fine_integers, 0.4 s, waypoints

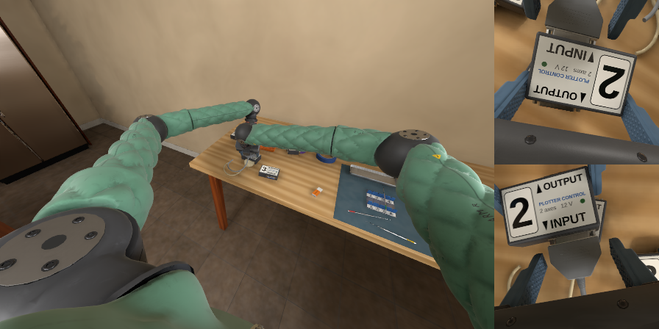R 747 427 83, 47 17 -87, 35 -94 0, 75. L 816 473 81, -34 -13 -93, -35 94 -1, 100. Camera 138 55 610, 64 41 -64, 54 -84 0
74742,42740,8292,-29069,-5276,-7763,7487,81559,47262,8081,4965,-27323,1011,9957

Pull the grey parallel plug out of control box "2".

74915,42714,8090,-29050,-5280,-7796,3487,81513,47247,8190,4962,-27303,1015,8951
